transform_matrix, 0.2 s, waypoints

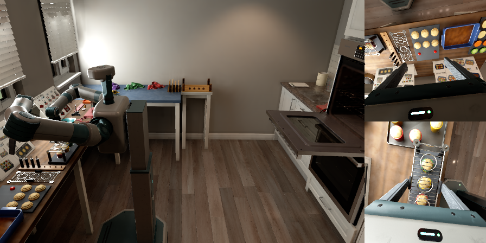R 486 -216 122, 0 -26 -97, -100 1 0, 110. L 479 272 356, 33 -1 -94, 1 100 -1, 126. Base. Camera -367 1487 1057, -1 -91 -42, -100 1 1
right matrix: -0.009 -1.000 -0.002 0.486 -0.967 0.009 -0.255 -0.216 0.255 0.000 -0.967 0.122; gripper: 0.110
left matrix: -0.944 0.007 0.329 0.479 0.005 1.000 -0.008 0.272 -0.329 -0.006 -0.944 0.356; gripper: 0.126
base: 0.000 0.000 0.000

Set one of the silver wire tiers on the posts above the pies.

right matrix: -0.003 -1.000 0.000 0.486 -0.967 0.003 -0.255 -0.216 0.255 -0.001 -0.967 0.121; gripper: 0.127
left matrix: -0.943 0.008 0.333 0.479 0.007 1.000 -0.007 0.272 -0.333 -0.004 -0.943 0.356
base: 0.000 0.001 0.001
